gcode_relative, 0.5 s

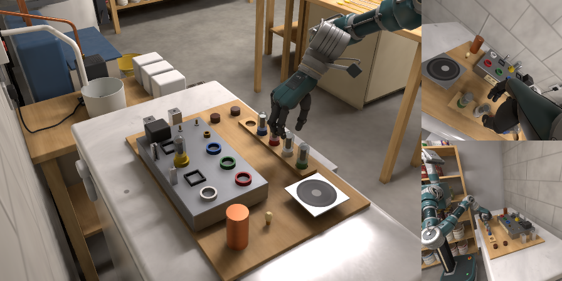R 433 -161 99, 1 1 -100, 98 17 1, 37, tips 16 21 124, 23 72 125, 6 73 125, -10 40 65, -22 39 59. Base. Camera 854 516 652, -25 -76 -60, -94 34 -4

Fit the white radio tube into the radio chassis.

G91 G1 X0.1 Y0.0 Z-27.9 A-0.4 B0.2 C0.0 S26.2
M100 (thumb) -0.2 5.2 0.2
M100 (index) 0.0 -5.1 0.3
M100 (middle) 0.4 -5.4 0.1
M100 (ring) 0.0 -0.1 1.2
M100 (little) 0.4 -0.1 1.3
